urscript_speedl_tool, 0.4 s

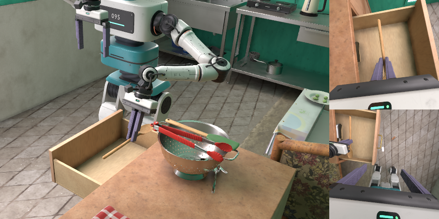R -260 480 1365, 0 100 0, -84 0 54, 128. L -77 747 1137, -19 94 -28, -83 0 56, 10. Camera 1597, 3 47 88, 100 -7 0

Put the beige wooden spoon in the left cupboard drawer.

speedl(in_tool([0.000, 0.000, 0.000, 0.00, 0.00, 0.00]), a=5) # right
rq_move(0) # right
speedl(in_tool([-0.078, 0.011, 0.209, 0.01, -0.01, -0.01]), a=5) # left
rq_move(254) # left
